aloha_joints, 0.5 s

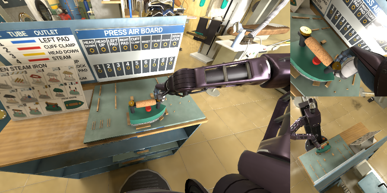R joints 122 51 -121 133 -117 57 -106, 441 -114 159, 0 0 -100, 96 29 0, 19, tips 10 24 104, 20 55 105, 4 56 104, -9 34 53, -18 33 48. Torso joints 729. Base. Head -6 47. Camera 130 -11 519, 68 -7 -73, -10 -99 0
[2.124, 0.892, -2.120, 2.320, -2.035, 1.003, -1.842, 0.24, 0.010, 0.024, 0.104, 0.020, 0.055, 0.105, 0.004, 0.056, 0.104, -0.009, 0.034, 0.053, -0.018, 0.033, 0.048, 0.729, 0.000, 0.000, 0.000, -0.105, 0.821]

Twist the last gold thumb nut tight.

[2.217, 0.560, -2.212, 2.289, -1.910, 1.345, -0.990, 0.04, 0.018, 0.050, 0.093, 0.017, 0.041, 0.100, 0.005, 0.043, 0.099, -0.009, 0.034, 0.050, -0.017, 0.033, 0.044, 0.729, 0.000, 0.000, 0.000, -0.105, 0.821]
